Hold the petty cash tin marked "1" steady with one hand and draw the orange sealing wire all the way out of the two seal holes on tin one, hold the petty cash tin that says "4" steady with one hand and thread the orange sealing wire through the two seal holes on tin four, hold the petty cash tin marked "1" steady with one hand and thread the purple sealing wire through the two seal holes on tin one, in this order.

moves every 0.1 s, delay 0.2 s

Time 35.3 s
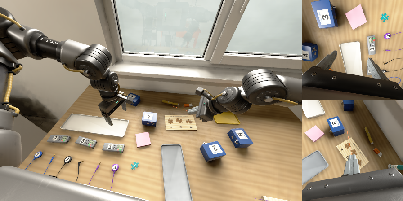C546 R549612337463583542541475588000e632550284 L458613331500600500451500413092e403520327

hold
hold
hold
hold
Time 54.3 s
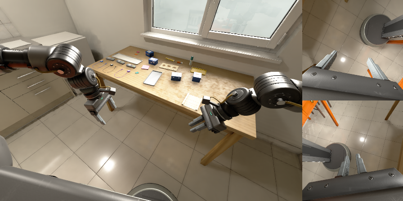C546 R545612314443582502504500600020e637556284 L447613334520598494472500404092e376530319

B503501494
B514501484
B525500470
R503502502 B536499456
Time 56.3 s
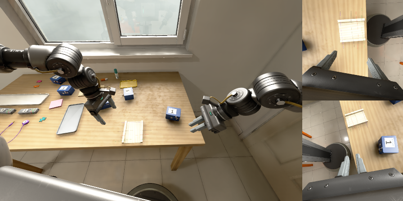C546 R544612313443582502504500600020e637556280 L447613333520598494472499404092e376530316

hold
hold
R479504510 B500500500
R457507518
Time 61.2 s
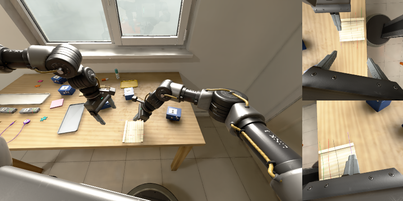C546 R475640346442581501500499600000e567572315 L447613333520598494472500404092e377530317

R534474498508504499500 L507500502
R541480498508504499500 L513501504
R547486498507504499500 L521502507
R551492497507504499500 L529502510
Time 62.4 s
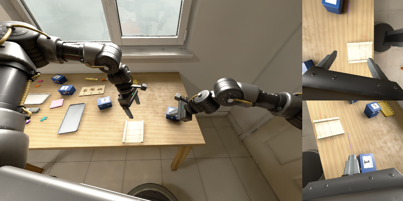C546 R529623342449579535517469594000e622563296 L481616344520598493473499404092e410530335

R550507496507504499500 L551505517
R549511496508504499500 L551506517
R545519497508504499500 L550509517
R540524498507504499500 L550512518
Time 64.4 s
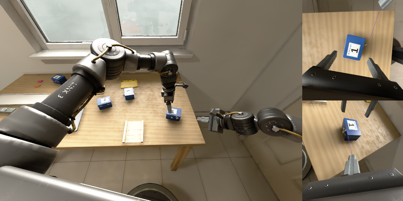C546 R568633340456570556526450583000e647573262 L531628362520598495474500403092e464541336

R499517501500498502500 L500521499500500501500
R499517501501497502500 L500522499
R497515501501498502500 L501519499
R495512501 L500515499
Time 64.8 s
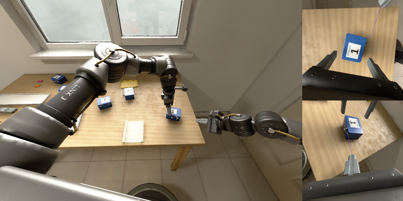C546 R568638340454569555525450583000e647574262 L531634361520598495474500403092e465545336

R495508501 L499511499
hold
R499500500
L501500499500500500460
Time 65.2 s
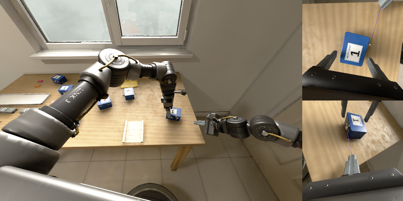C546 R566642341452568555525450583000e645578262 L531640361520598495474500403092e467549336

L500500499500500500460
R500500500 L500500500500500500460
L500500501500500500460
L500500500500500500460
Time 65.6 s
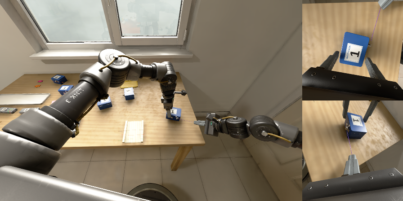C546 R566642341452568555525450583000e645578263 L531640361520598495474500403074e466550336

L500500500500500500490
L500500500500500500490
L500500500500500500490
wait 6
R500499500
hold
hold
hold
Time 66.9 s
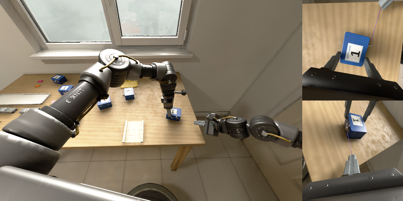C546 R566642341452568555525450583000e645578262 L531640361520598495474500403069e467550336

hold
R497500500
R494500501
R493500502
R493500502
R494500502
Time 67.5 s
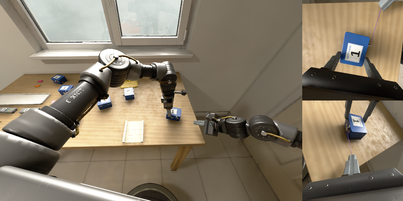C546 R565642341452568555525450583000e645578263 L531640361520598495474500403069e467550336

R494500501
R494500502
R493500502
R493500502
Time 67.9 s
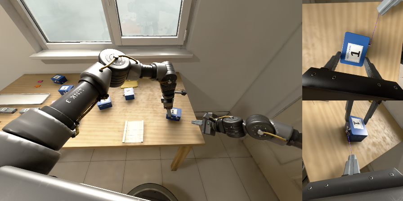C546 R562642342452568555525450583000e643579265 L531640361520598495474500403069e467550336

R494499501
hold
R499500500
hold
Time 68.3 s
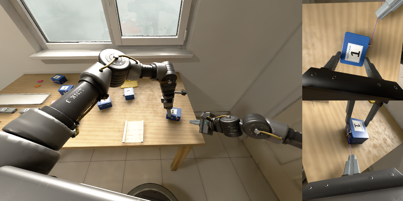C546 R559642342452568555525450583000e642580267 L531640361520598495474500403069e467550336

hold
hold
R495500502
R490500503
R487500504
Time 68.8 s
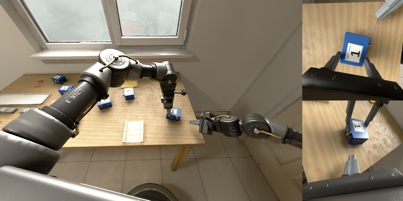C546 R559642342452568555525450583000e642580268 L531640361520598495474500403069e467550336

R487500503
R487499503
R486499503
R487500504
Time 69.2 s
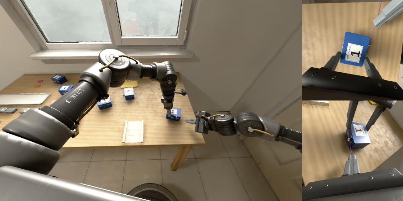C546 R554642344452568555525450583000e639581271 L531640361520598495474500403069e467550336

R488500503
R492500502
hold
hold
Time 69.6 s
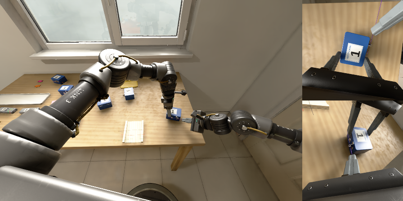C546 R549642345452568555525450583000e636582275 L531640361520598495474500403069e467550336

hold
hold
hold
hold
R500500500500500500526 L500500499500500500512
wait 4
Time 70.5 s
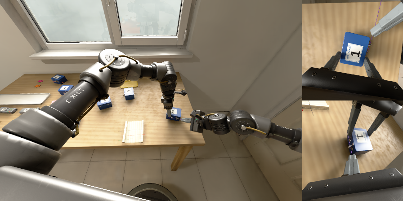C546 R548642346452568555525450583000e635583276 L531640361520598495474500403073e467550336

hold
hold
hold
R502493497 L499491500
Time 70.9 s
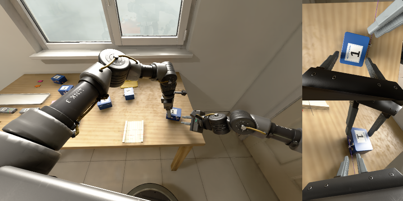C546 R548642346452568555525450583026e635583276 L531640361520598495474500403081e467550336

R506483493 L498477500
R509472488 L494466496500500500511
R509466484 L487462491
R509463481 L479463487
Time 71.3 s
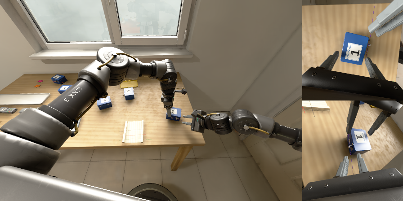C546 R549639344452568555525450583026e637580274 L531636361520598495474500403081e466547336

R510462479e515469489 L474464485
R511461474 L470465482e462472501
R512461468 L466466478e459472499
R509471472 L473474481
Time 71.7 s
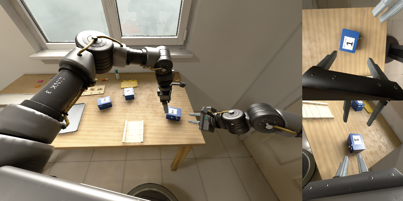C546 R554624337452568556525450583026e643570270 L523621356520598495474500403092e454535338

R505486485499499500500 L486488491
L496498498
hold
hold
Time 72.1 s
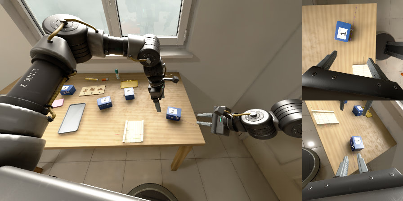C546 R558612327452568556525450583026e649560264 L513610350520598495474501403092e442527339

hold
hold
R499499499 L499499499
hold
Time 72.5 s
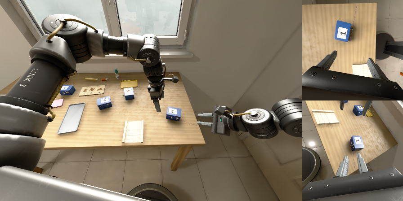C546 R557612326452568555524450583026e648560263 L513610349519598495474500403092e441527338

R499500499
hold
hold
hold
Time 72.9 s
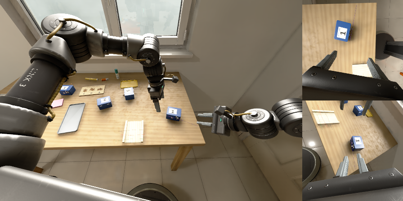C546 R557612326452568555524450583026e648560264 L513610349519598495474500403092e441527338

hold
hold
hold
hold
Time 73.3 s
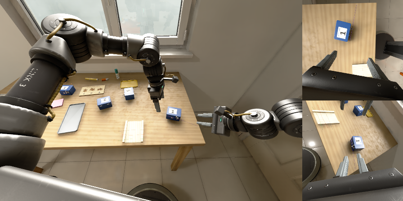C546 R557612326452568555524450583026e648560264 L513610349519598495474500403092e441527338

hold
hold
hold
hold
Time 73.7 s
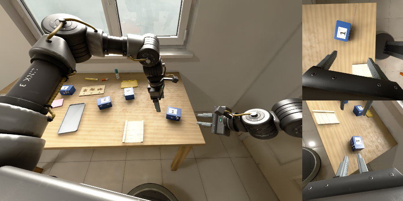C546 R557612326452568555524450583026e648560264 L513610349519598495474500403092e441527338

done
